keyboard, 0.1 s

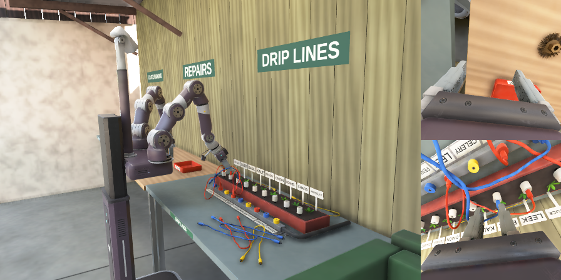R 86 466 1737, 49 86 16, -24 -4 97, 32. L -320 481 2230, 0 100 0, -46 0 89, 94. Base. Camera 636, -1 17 99, 100 4 0

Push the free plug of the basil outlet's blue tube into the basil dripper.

R> a14 r10 s16 j2
